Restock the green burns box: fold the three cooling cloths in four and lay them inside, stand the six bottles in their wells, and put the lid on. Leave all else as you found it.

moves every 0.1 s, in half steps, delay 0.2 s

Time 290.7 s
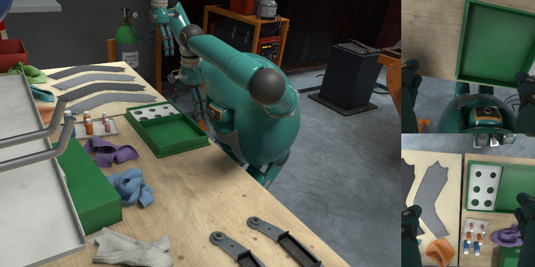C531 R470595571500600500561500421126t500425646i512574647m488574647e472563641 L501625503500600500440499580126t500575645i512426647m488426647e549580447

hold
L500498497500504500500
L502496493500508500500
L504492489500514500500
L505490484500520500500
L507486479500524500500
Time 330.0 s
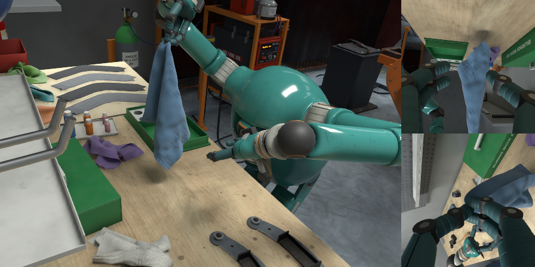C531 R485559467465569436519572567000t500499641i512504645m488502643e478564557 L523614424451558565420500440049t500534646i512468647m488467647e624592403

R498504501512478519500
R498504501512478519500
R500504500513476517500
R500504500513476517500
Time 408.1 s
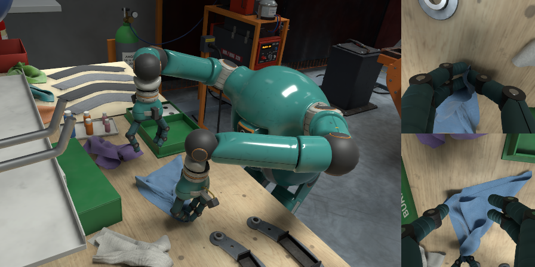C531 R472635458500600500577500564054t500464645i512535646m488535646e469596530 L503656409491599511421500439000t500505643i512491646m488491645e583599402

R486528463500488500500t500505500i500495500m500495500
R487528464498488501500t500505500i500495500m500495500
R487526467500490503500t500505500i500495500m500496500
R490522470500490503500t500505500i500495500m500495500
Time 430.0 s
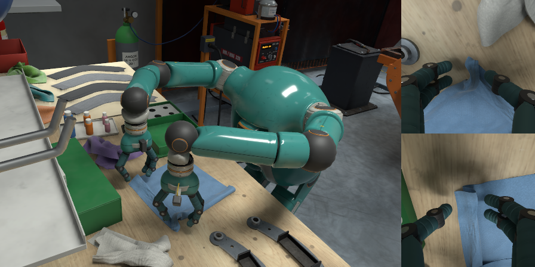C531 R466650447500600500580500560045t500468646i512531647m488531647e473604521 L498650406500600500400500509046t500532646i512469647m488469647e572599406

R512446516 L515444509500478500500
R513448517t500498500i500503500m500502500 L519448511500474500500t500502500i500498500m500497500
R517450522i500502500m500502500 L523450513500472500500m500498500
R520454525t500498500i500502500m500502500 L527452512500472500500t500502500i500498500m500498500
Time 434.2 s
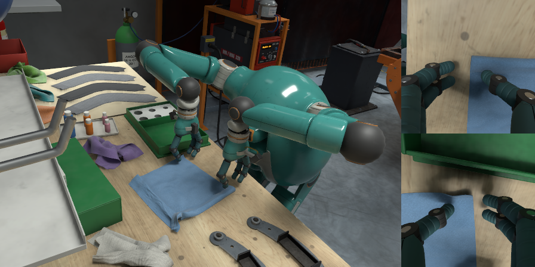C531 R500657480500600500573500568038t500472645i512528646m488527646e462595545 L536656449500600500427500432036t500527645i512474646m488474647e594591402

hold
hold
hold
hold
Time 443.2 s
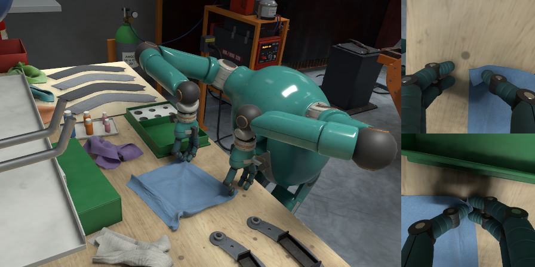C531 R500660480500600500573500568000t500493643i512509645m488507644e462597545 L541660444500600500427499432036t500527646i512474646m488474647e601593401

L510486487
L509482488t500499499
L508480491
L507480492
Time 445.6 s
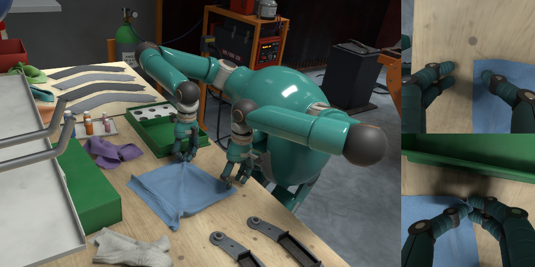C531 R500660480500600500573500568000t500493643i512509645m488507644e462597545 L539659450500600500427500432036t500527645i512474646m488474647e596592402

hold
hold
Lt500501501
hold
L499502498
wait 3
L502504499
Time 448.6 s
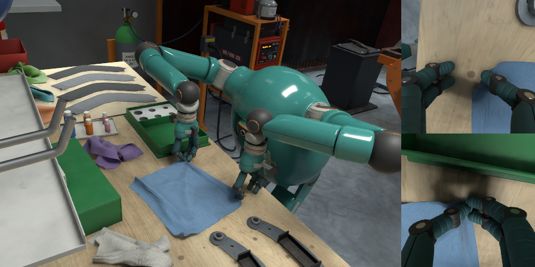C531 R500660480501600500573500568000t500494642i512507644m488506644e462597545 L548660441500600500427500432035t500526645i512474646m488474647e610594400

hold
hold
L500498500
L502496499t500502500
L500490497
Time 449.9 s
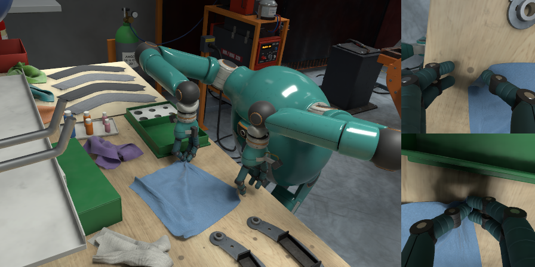C531 R500660480500600500573500568000t500494643i512507644m488507644e462597545 L548654440500600500427500432036t500527646i512474646m488474647e611593401

L500498500
hold
hold
L491500507503500498500i500501500
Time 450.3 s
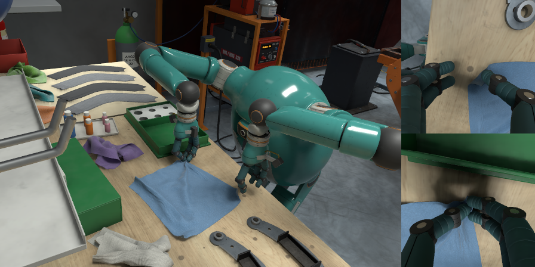C531 R500660480500600500573500568000t500494643i512506644m488507644e462597545 L548653440500600500427500432036t500527646i512474646m488474647e612592401

L482502516505500496500t500499500i500499500
L476504521505500494500t500496499i500502500m500503500
L473504524507500492500t500498500i500503500
L474506522510500490500t500496499
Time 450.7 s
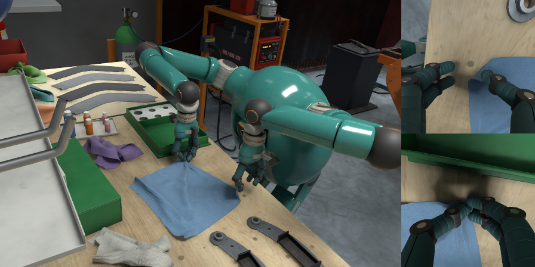C531 R500660480500600500573500568000t500494643i512506644m488507644e462597545 L546653442502600502427503432036t500527646i512474646m488474647e608592401

L478510517510500490500t500499500
L486516511507500492500
L494518505505500496500
L498518501t500501500
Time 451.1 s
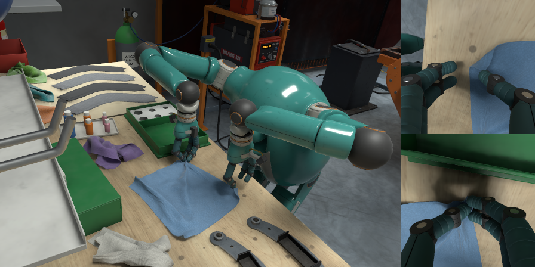C531 R500660480500600500573500568000t500494643i512506644m488507644e462597545 L541655447509599508427513432030t500523645i512477646m488477647e598593401

L502518499
L500512500
hold
hold
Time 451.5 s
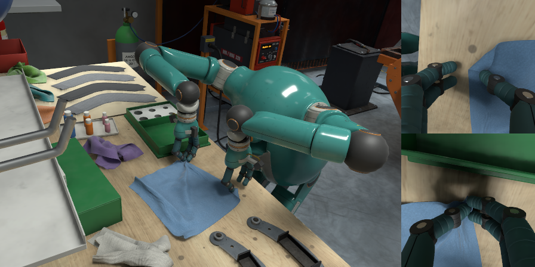C531 R500660480500600500573500568000t500494643i512506644m488507644e462597545 L541659447510599510428514432030t500524645i512477646m488477647e597595401

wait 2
L500502500
hold
L500504500
hold
L500504500
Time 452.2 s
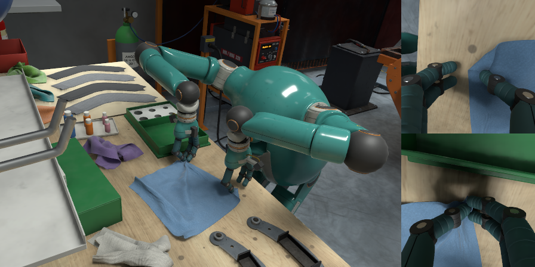C531 R500660480500600500573500568000t500494643i512506644m488507644e462597545 L540659447510599510428514432030t500524645i512477646m488477647e597595400

hold
Lt500500501
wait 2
L506502501
L511502501
L516502501
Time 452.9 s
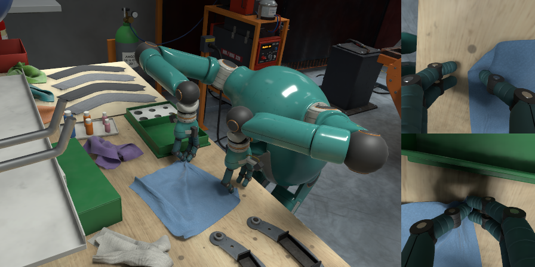C531 R500660480500600500573500568000t500494643i512506644m488507644e462597545 L541659447510599510428514432030t500524646i512477646m488477647e597595400

L517502499
L516502501
L516502501
L517502499
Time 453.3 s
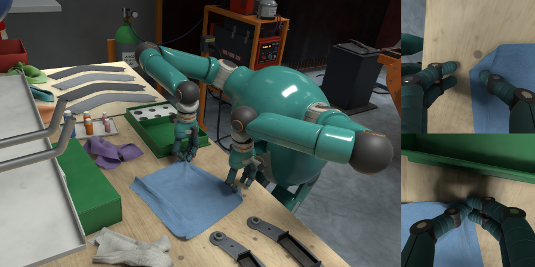C531 R500660480500600500573500568000t500494643i512506644m488507644e462597545 L544659447510599510428514432030t500524646i512477646m488477647e599595400

L517500499
Rm500496499 L518502501
L518502501
L517500499
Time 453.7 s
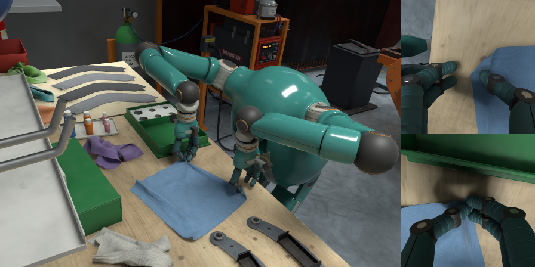C531 R500660480501600500573500568000t500494643i512506644m488507644e462597545 L547659448510599510428514433030t500524646i512477646m488477647e602595400

L516500501t500500499
L516502501
L517502499
L513502500
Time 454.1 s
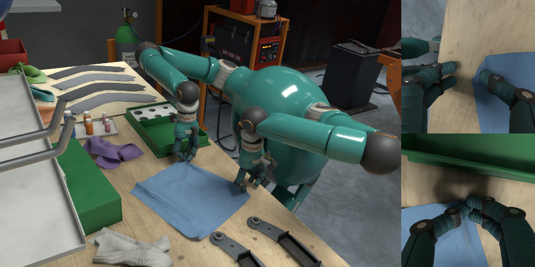C531 R500660480501600500573500568000t500494643i512506644m488507644e462597545 L550659448510599510427514433030t500524646i512477646m488477647e605595400

hold
hold
hold
L502486499
L504470499t500500501
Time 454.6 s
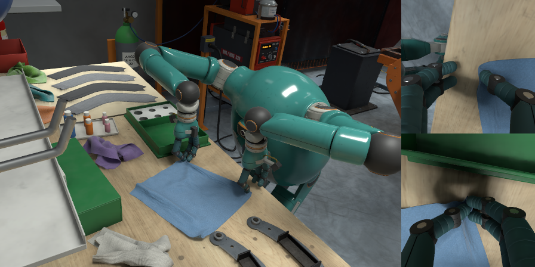C531 R500660480501600500573500568000t500494643i512506644m488507644e462597545 L553659448510599510428514433031t500524645i512477646m488477647e608595400

L503466500
L503468500
L501480502
L500494500
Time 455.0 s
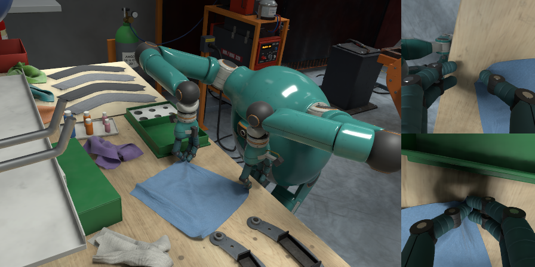C531 R500660480500600500573500568000t500494643i512506644m488507644e462597545 L553654448510599510428514432031t500524646i512477646m488477647e609594400

hold
hold
L499498498t500501499i500499500m500498500
L498496497498502501500t500504499i500496500m500496500
L498494497497504502500t500505500i500495500m500495500
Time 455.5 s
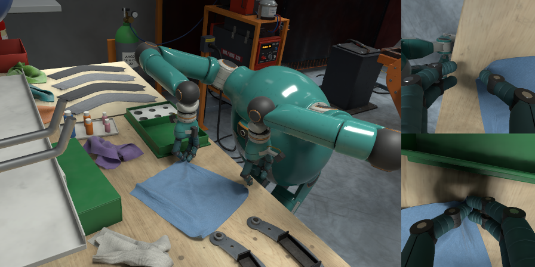C531 R500660480500600500573500568000t500494643i512506644m488507644e462597545 L554652448510599510428514432031t500524646i512477646m488477647e609593401

L495492496496504505500
L494490495496506505500t500506500i500494500m500494500
L495490494496506505500t500504500i500496500m500496500
L495490494496506505500t500508500i500492500m500492500
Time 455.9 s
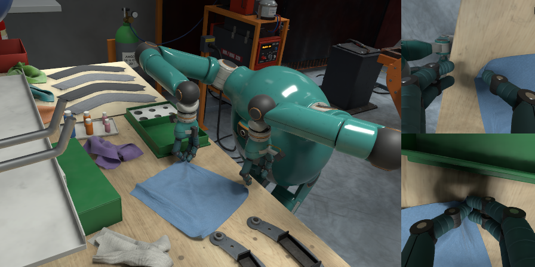C531 R500660480500600500573500568000t500494643i512506644m488507644e462597545 L553650447508599507425511434040t500529646i512472646m488472647e610592401

L495490494496508505500t500503500i500496500m500496500
L495490494495508504500t500509500i500491500m500491500
L495490494494506505500t500503500i500496500m500496500
L495490494496506505500t500509500i500491500m500491500
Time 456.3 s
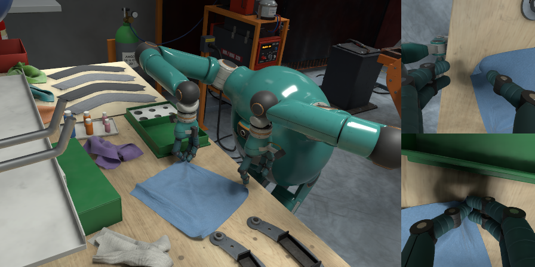C531 R500660480500600500573500568000t500494643i512506644m488507644e462597545 L552648446505600505422507438052t500535646i512466646m488466647e611592401

L496490495496506505500t500503500i500496500m500497500
L496494495t500507500i500493500m500493500
L498496497498502501500
hold
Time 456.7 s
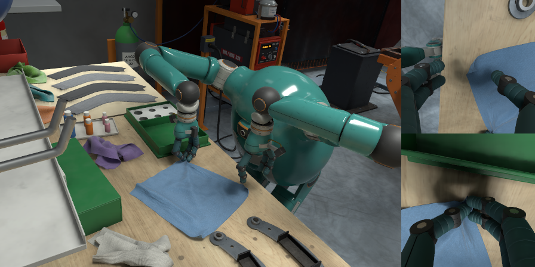C531 R500660480500600500573500568000t500494643i512506644m488507644e462597545 L551646445501600501419502441066t500542646i512459646m488459647e611591401

hold
hold
hold
L497502502500506500500t500499500i500501500m500501500
L494502502500510500500t500496500i500504500m500504500
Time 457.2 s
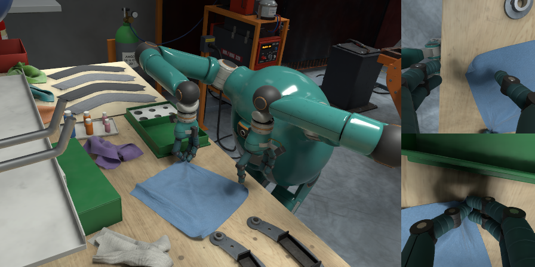C531 R500660480500600500573500568000t500494643i512506644m488507644e462597545 L551645444501600500419501442074t500546646i512455646m488455647e611591401

L492504503500516500500i500503500m500503500
L491508505500520500500i500503500m500503500
L489514506501524502500t500495500i500505500m500505500
L489516506501526502500t500497500i500503500m500503500
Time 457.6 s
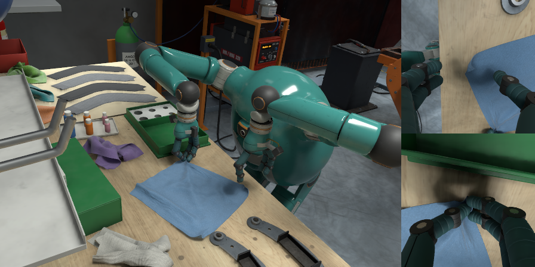C531 R500660480500600500573500568000t500494643i512506644m488507644e462597545 L550646445501600500413501450068t500543646i512458646m488458647e609592401

L491520505498528501500t500497500i500503500m500503500e487502500
L492524503498528501500t500495500i500505500m500505500e487504500
L494524502500526500500e490508497
L496526501500524500500t500495500i500505500m500505500e496508495
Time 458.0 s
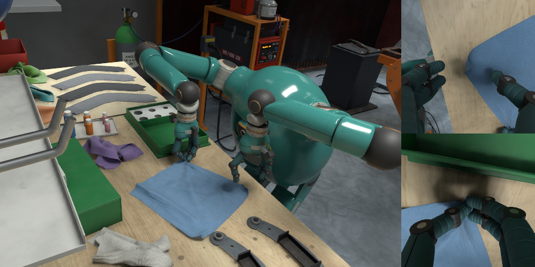C531 R500660480500600500573500568000t500494643i512506644m488507644e462597545 L548650446500600500406500466062t500540646i512461646m488461647e607592401

L498530501500516500500t500495500i500505500m500505500
L500530500i500505500m500505500
L500524500t500496499i500503499
L500518500t500499500i500502500
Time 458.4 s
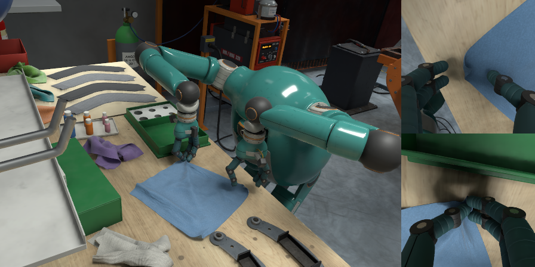C531 R500660480500600500573500568000t500494643i512506644m488507644e462597545 L547655446500600500402500482052t500534646i512466646m488466647e605594400

L500510500
hold
hold
hold
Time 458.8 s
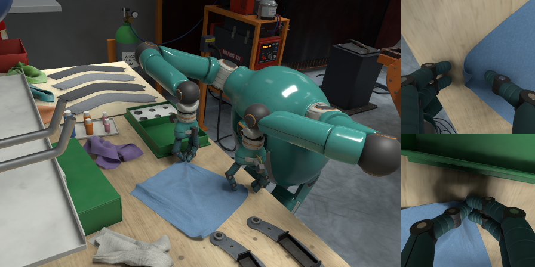C531 R500660480500600500573500568000t500494643i512506644m488507644e462597545 L547659446500600500402500483046t500532645i512469646m488469647e605596400

Lt500498500i500501500m500501500
Lt500495499i500504499m500504499
Lt500499500i500501500m500501500
Lt500495499i500504500m500505499
Lt500499500i500501500m500501500
Lt500497500i500502500m500502500
Li500502500m500502500
Li500501500m500501500
